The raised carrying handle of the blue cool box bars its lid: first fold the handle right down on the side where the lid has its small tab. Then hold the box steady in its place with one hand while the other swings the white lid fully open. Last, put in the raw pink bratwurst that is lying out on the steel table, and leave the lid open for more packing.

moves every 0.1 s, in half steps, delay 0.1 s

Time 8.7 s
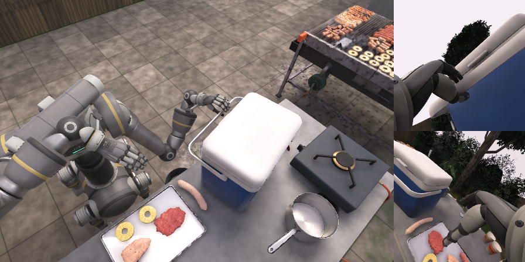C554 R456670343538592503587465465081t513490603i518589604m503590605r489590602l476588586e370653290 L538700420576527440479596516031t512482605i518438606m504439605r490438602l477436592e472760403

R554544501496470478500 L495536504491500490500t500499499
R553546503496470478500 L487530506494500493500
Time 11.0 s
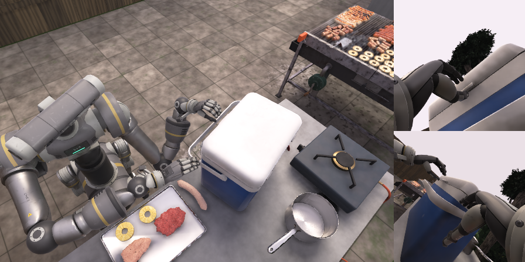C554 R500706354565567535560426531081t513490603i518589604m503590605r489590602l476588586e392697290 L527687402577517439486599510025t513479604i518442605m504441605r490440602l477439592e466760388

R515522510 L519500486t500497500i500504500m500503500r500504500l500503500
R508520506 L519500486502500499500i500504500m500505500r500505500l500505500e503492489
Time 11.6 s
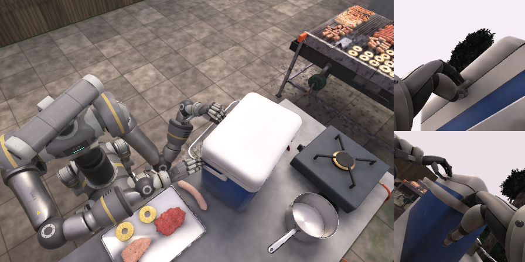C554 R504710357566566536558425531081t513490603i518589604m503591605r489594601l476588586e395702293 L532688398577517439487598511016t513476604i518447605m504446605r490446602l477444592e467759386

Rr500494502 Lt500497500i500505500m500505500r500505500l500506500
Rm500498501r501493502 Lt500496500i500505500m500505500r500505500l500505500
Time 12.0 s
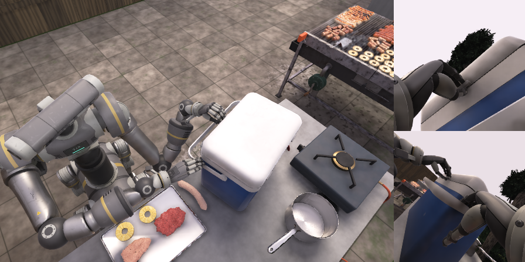C554 R504710357567566535558425531081t513490603i518589604m503590605r489593601l476588586e395703293 L532687398577517439487598511007t513471604i518452606m503452606r490452603l477452592e467759386

Rr500492503 Lt499500500i500503499m500502499r500502499l500504500
Lt501489496i499510497m501506498r500504498l500503500
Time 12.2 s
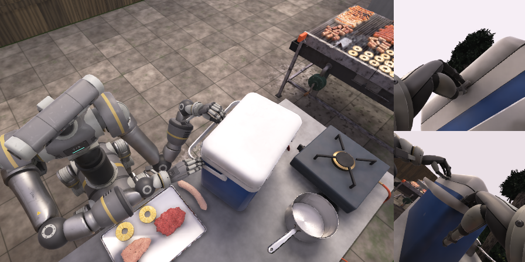C554 R504710357567566535558425531081t513490603i518589604m503590605r489593601l476588586e395703293 L532687398577517439487598511007t513470605i518451605m503451605r489452603l477455592e467759386

Rr500491503 Lt503477489i499516494m500509497r501505498
L502496501t504470483i499520491m500510495r501506497
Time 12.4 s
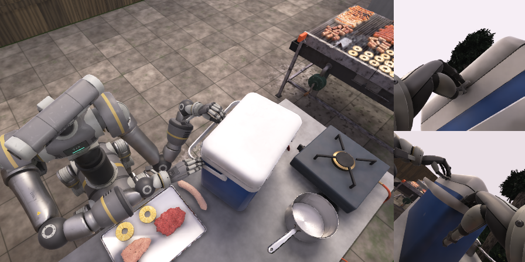C554 R504710357567566535558424531081t513490603i518589604m503590605r489593601l476588586e395703293 L532687398577517439487598511004t513469604i517453606m504452605r489453603l477457592e467759386

Rr501490503 L502488501t504471484
L502476501t504470484m501509496
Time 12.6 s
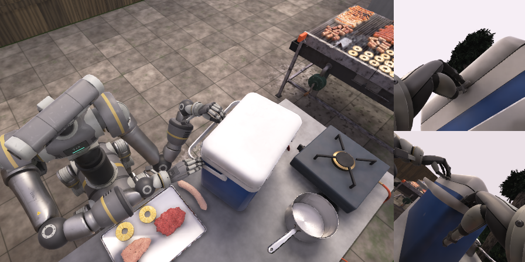C554 R504710357567566535558424531081t513489603i518589604m503590605r489593602l476588586e395703293 L532687398577518439487598511003t513469604i518454605m503453605r490454602l477457592e467759386

Rr501489502 L502464501501500502500i500515493m501507497r500502499
L502450501501500502500t505466482i500514492m501506497r500501500
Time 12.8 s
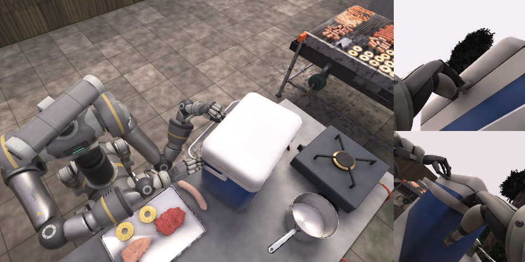C554 R504710357567565535558424531081t513489603i518589604m504590605r490593601l476588586e395703293 L533685398577519439485598512003t512473605i516458604m503458603r490457600l477457592e470758387

Rr500489503 L503444497503500503500t505467483i500515492r500501500e545464512
Rr500489503 L508444491506500507500t505470484i499518490m501509495r501504498e550458515
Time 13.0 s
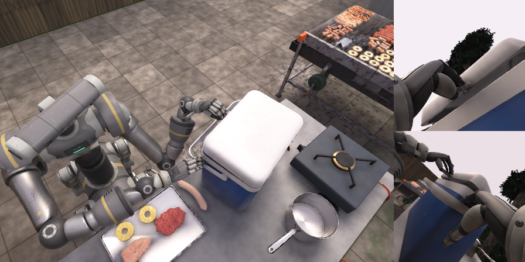C554 R504710357567566535558425531081t513489603i518589604m504590605r490592601l476588586e395702293 L533681398577519439485598512002t512470604i517456605m503455605r490455601l477457592e472756388

Rr500488503 L511436488507500510500e556450521
L518426484508500512500t505470485e562438528
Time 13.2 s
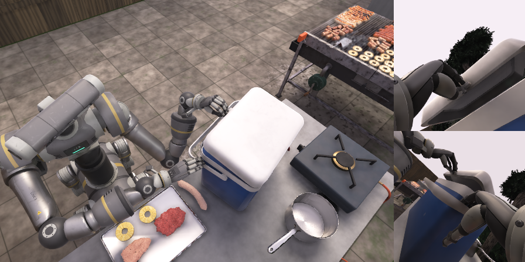C554 R504710357567566535558425531081t513489603i518589604m503590605r490592601l476588586e395702293 L534675397577522440483598514002t512470604i518456605m503455605r490455601l477457592e478751389

Rm500498500r500487503 L525418478510500514500e565426531
Rr501487503 L531416472511500516500e563418532
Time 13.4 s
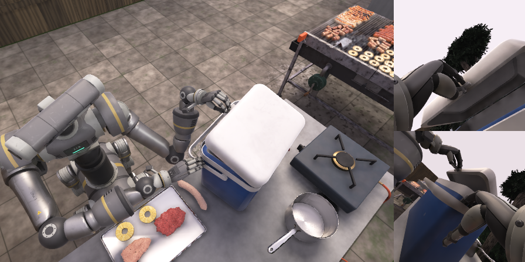C554 R504710357567566535558425531081t513489603i518589604m503590605r489592601l476588586e395702293 L535667396576527441479596517002t512470604i518456605m502455604r490455601l477457592e484745392

L539418468511500516500e556414527
Rr501486504 L544422464511500516500e547412524
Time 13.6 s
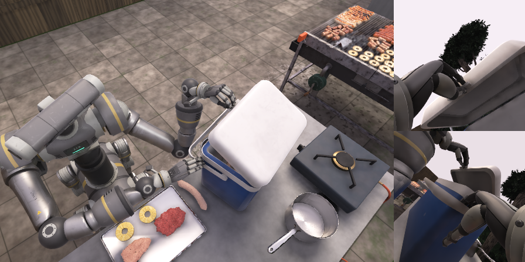C554 R504710357567566535558425531081t513489603i518589604m503590605r489592601l476588586e395702293 L538658394574534442474594521002t512470604i518456605m502455604r490455601l477457592e491736396

Rm500498501 L548426459513500515500e537412520
L554432455512500513500t504471485i498519490m502510494
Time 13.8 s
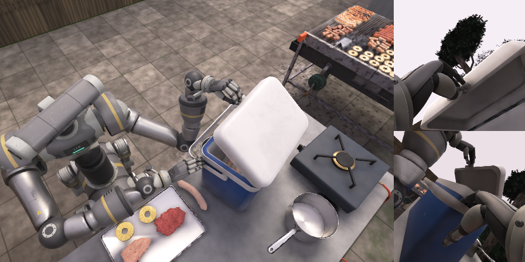C554 R504710357567566535558425531081t513489603i518589604m503590605r489592601l476588586e396702293 L542649390572541444468591525002t512470604i518456605m502455605r490455601l477457592e496726399

Rr501485503 L559436452512498513500
R502512499 L562444447512494513500
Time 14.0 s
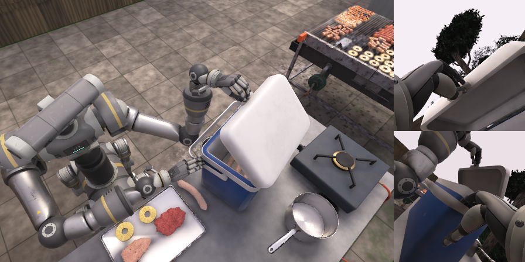C554 R504710357567566535558425531081t513489603i518589604m503590605r489592602l476588586e395702293 L548642386570547446464588530002t512469604i518455605m502455605r490454601l477457592e500717401

Rr502485503 L567450445514494513500t505473487m501512493
Rm501495501r503482504 L567454443514494511500
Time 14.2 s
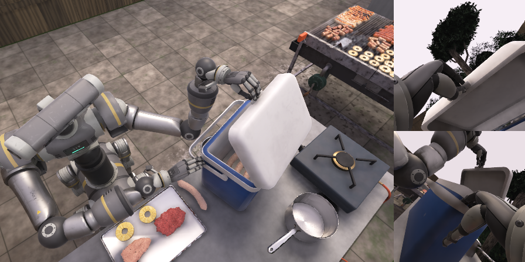C554 R504709357567565535558424531081t513489603i518591603m503592605r488594601l476588586e395702293 L554635381568553450458584533002t512468603i517454605m504454605r490454602l477457592e502708402

Rm501496500r503484503 L565462446510494507500
Rr502483504 L560472449510494505500
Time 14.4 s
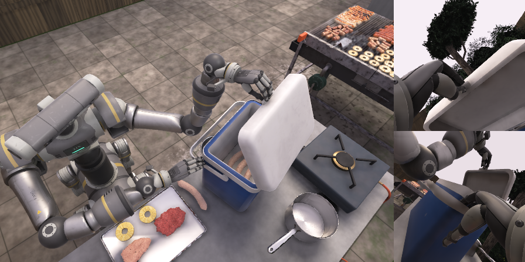C554 R504710357567566535558425531081t513489603i518590604m503591605r489592601l476588586e395702293 L561630376567559455454581537002t512468603i517454605m505453606r490454601l477457592e503698401

L557480452507494504500
Rr503482504 L554488455505496503500t502487495i500512495m499508496r500502499
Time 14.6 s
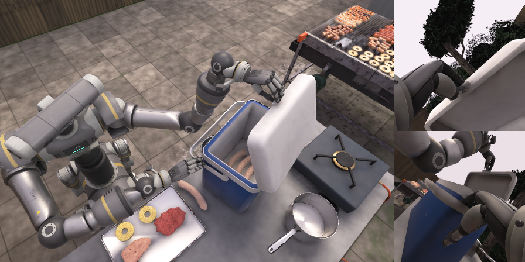C554 R504710357567566535558425531081t513489603i518589604m503590605r489592602l476588586e396702293 L567626371566562459451578539002t512468603i517453606m505452606r490454602l477457592e502691399

L550494458504496501500t500501500i500501500m500501500r500501499
L549500461504496499500i500501499m500501499r500501499l500499500
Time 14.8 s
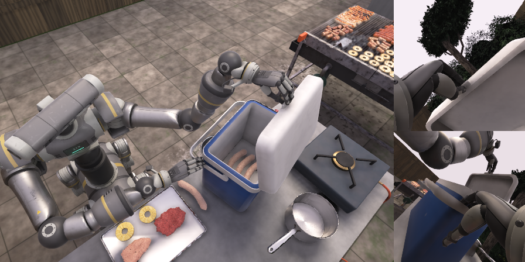C554 R504710357567566535558425531081t513489603i518589604m503591605r489592602l476588586e396702293 L572624367566564461449576540003t512468603i517452606m505451606r490453602l477457592e501685397

Rm500496501r503481503 L545506462504496499500t500502500i499501499m501501499r500501499
L544512464504496499500r500501499l500498500
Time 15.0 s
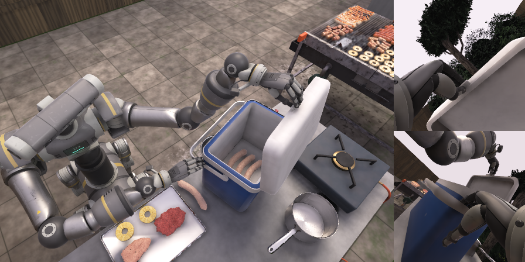C554 R504710357567566535558425531081t513490603i518589604m503590605r489592602l476588586e396702293 L576623363566565463449576541005t512468602i517450607m505449607r490452602l477457592e500681395

L542518467501496498500t500503501i499502499m500502498r500501499l500498500
Rr503481503 L542522467501496498500t500508502i499501499m500500498r501498499l500495500
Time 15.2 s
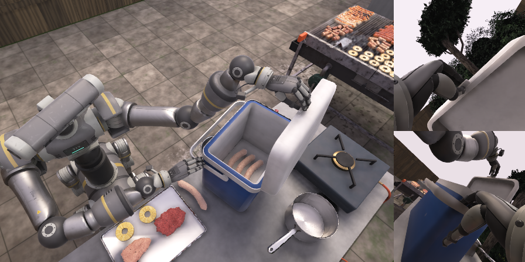C554 R504710357567566535558425531081t513490603i518589604m503590605r489591602l476588586e396702293 L581623359568565465449576541007t512467602i517447607m506447608r490450602l477456592e499677393

Rm500496500 L542524467t501514503i500495498m499497497r501495499l500490500
Rr503480503 L540528467504498501500i500500498m499501497r501498499l499492500
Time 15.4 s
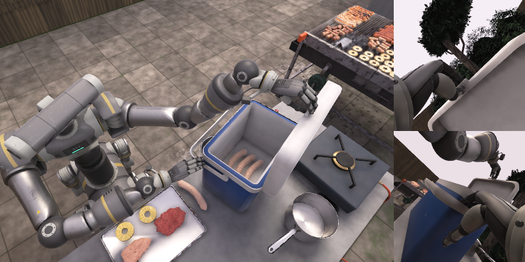C554 R504710357566566535558425531081t513490603i518589604m503590605r489591602l476588586e396702293 L584623357569564466449576540010t511468602i517446607m505445607r490448602l477454592e498676393

Rm500496500 L537526470504496501500t501512502i501498498m499499497r500495500l500489500
L534526473t500504500m499502497l500494500
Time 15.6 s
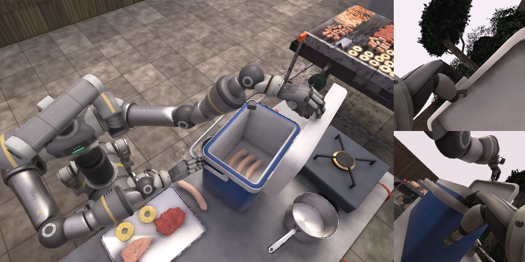C554 R504710357567566535558425531081t513489603i518589604m504590605r489591602l476588586e396702293 L588625354570564467449576541024t512478604i517442606m505441606r490443602l477448592e498673391

L534530473502498501500t500504500i501498498m498500497r499495500l500492500
Rm500496501 L532530474502498501500t500505500i500495499m498498498r500493500l500491500
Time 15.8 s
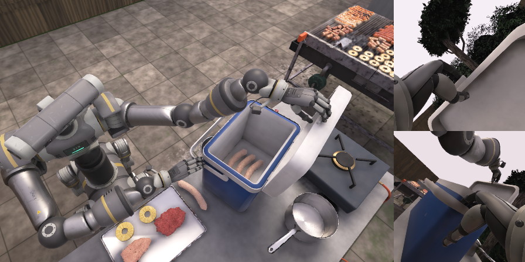C554 R504710357567566535558425531081t513489603i518589604m504590605r489591602l476588586e396702293 L591626352570564469449576540031t512482605i518439605m504438605r490439602l477442592e496671391

L531530476502498501500t500508500i500493499m498496498r500491500l500490500
Rr502479503 L522524483t500505500i500495500m499498499r500493500l500493499
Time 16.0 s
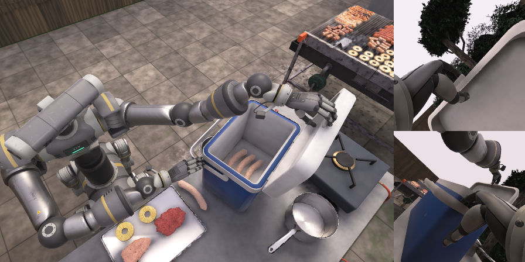C554 R504710357567566535558425531081t513489603i518589604m504590605r490591602l476588586e396702293 L594628349571563470449576540040t512485605i518433604m503432604r490433601l477436592e495666390

L512516492
Lm500505499r500499501
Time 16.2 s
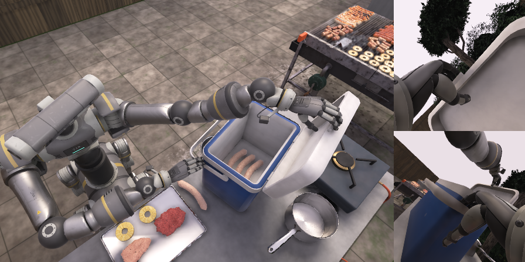C554 R504710357567566535558425531081t513489603i518589604m504590605r489591602l476588586e396702293 L596629347571564471449576541048t512488605i518429604m503428604r489429601l477432592e494665390

Rm500496500 Li500503501m500506500r500501501
Li500504501m500507500r500502501
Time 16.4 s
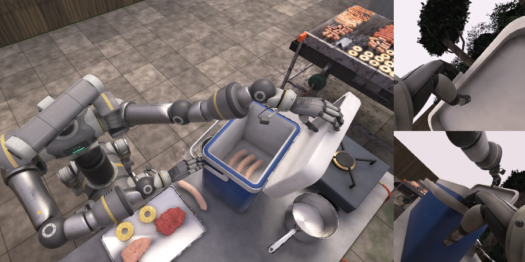C554 R504710357567566535558425531081t513489603i518589604m504590605r489591602l476588586e396702293 L596629347571564471449576541049t512489605i518428604m503427604r489427601l477431591e494665390

L499500502t500504500i500500501m500503500r500498501l500497501
L492488507
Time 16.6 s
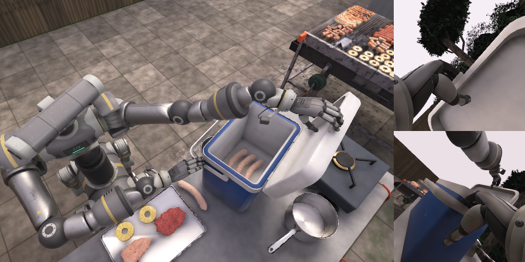C554 R504710357567566535558425531081t513489603i518589604m504589605r489590602l476588586e396701293 L596629347571564470449576541048t512489605i518429605m503428605r489428602l477430591e494665390

R496508499 L479482512t500504500i500499500
R488502495r503479503 L461486518m500502500r500501500l500498500
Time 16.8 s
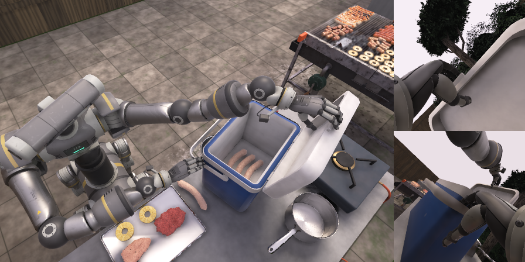C554 R504710357566566535558425531081t513489603i518589604m504589605r489590602l476588586e395701293 L594626349571564471449576541051t512492605i518428605m503430604r489426603l477427592e495666390

R483496492 L451498518m500499501
R473490487501502502500 L440502515501498502500m500498501
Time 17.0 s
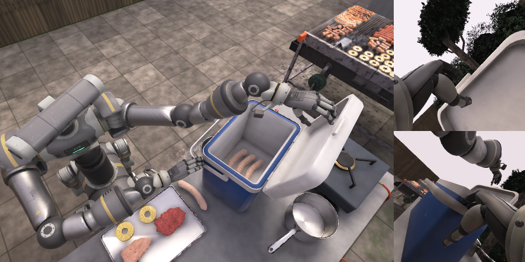C554 R503709356566566535559425531081t513489603i518589604m504590605r490586603l476588586e395701293 L590626351571564471449575541051t512493605i518428605m503430604r489426602l477426592e496670390

R462478478m499497501r501494500 L422510510499494504500l500499500
R453464468m499500500r498511499 L406522505498488507500l500501500
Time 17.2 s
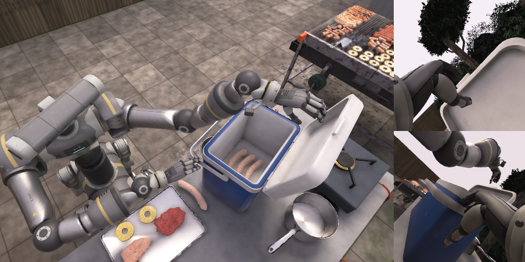C554 R500708355566567534559425531081t513489603i518589604m504587605r492571605l476588586e393700291 L583626352571565472447575540052t512493605i518428605m503429605r489427602l477426592e498677390

R443462456501502502500m500503500r498514499 L399532496496484509500
R434466446r498514498 L400536487498482513500
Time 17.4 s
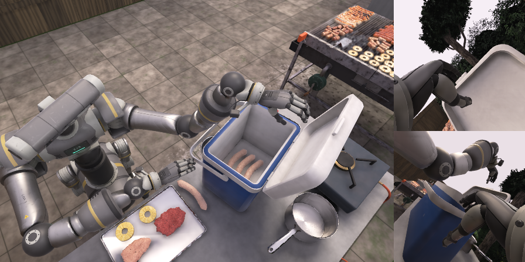C554 R493703350566567534560426530081t513489603i518589604m503587606r491581604l476588586e385695285 L569630353570567475442574535053t512493605i518428605m503428605r489427602l478428593e500690389

R432470437r499509498 L403536481498480513500l500499500
R430472431m500501500 L403534481496480514500l500499500
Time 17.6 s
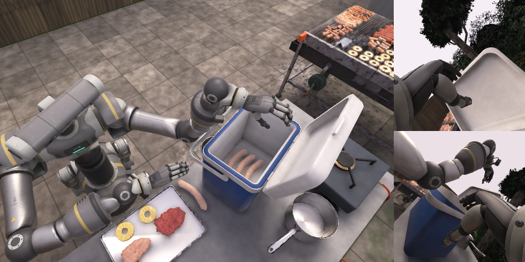C554 R487700345566567534560426530081t513489603i518589604m503589606r490587603l476588586e381693283 L561632352569569478438572531053t512493605i518428605m503428605r489427602l478429593e500692388

R431478426 L407546475498480515500
R435478427 L412544476498480515500l499498499
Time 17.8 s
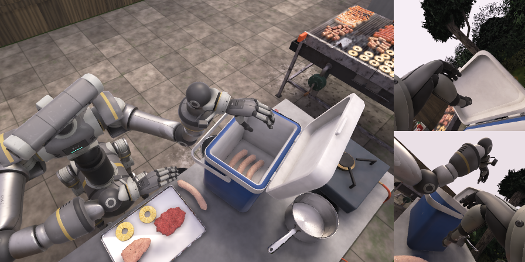C554 R479696337566567534560426530081t513489603i518589604m503589606r490590602l476588586e371687279 L550636351568571482433570524053t512493605i518428605m503428605r489427602l478428593e498696385

R432472430 L406540479496478516500
R431470435 L406534484496478514500e476512445
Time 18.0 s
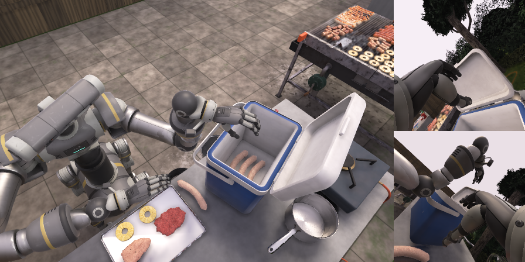C554 R470693328566567534560426530081t513489603i518589604m503589606r490590602l476588586e355675276 L537642348564576487426565516053t512493605i518428605m503428605r489427602l478429593e496699379

R437476441 L417532487497480511500l500499500e444524400
R445482447 L430534487498482513500l500499500e414532371
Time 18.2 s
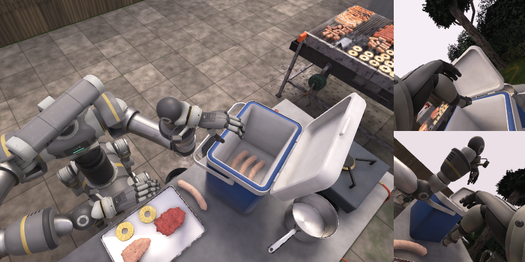C554 R464691323566567534560426530081t513489603i518589604m503589606r490590602l476588586e351671277 L530644347563577490423563511053t512493605i518428605m503428605r489427602l478429593e495700376

R446480445 L433544486498482515500e400534379
R441480442 L430558487498476515500l499498499e398540401
